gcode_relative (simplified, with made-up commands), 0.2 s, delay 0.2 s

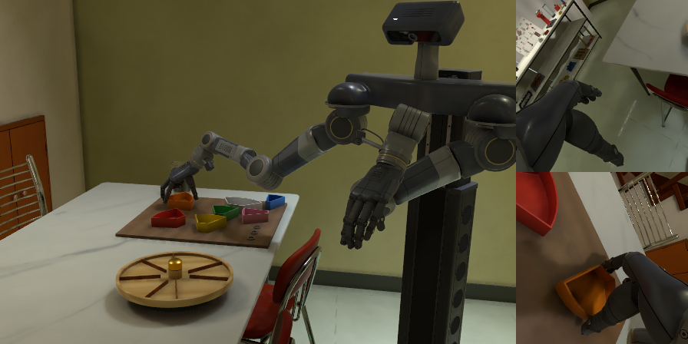R 223 -824 44, -12 -22 -97, 86 -51 0, 96, tips 15 -9 124, 24 103 125, 6 103 125, -10 40 66, -21 39 59. L 493 144 243, 0 0 -100, -100 -1 0, 96, tips 15 12 123, 21 -106 124, 4 -106 125, -12 -107 122, -28 -104 102. Base. Camera 1372 729 627, -68 -69 -25, -71 70 1

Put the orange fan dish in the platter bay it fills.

T1 G91 G1 X0.2 Y-0.3 Z-0.2 A0.0 B0.0 C0.0 S81.3
T1 M100 (thumb) -0.1 10.7 -0.2
T1 M100 (index) -0.1 -8.7 -0.4
T1 M100 (middle) 0.1 -10.1 0.2
